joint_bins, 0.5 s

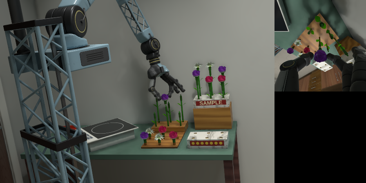R joints -29 57 -22 114 15 17 17, 606 34 215, -3 -26 -97, 96 -26 4, 42, tips 0 -34 176, 30 106 171, 0 32 178, -30 106 171. Torso joints 846. Camera -715 -1321 666, 63 75 -21, 74 -66 -13

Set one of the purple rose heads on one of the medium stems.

132 130 131 128 128 124 126 44 128 128 128 128 128 128 128 128 128 128 128 128 128
